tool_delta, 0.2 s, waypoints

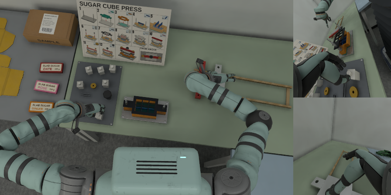R 340 1113 456, 30 78 55, 94 -17 -28, 81, tips 12 -17 100, 17 93 103, 3 96 102. L -225 1159 280, 0 100 0, -88 0 -47, 24, tips 13 -21 104, 19 -58 105, 5 -57 105. Base. Camera 1234, 0 96 29, 100 0 0

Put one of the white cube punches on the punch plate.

R501505505498501504500t500500500i500503498m500500500 L500500504500500500501t500501500i500501500m500500500 B500499500
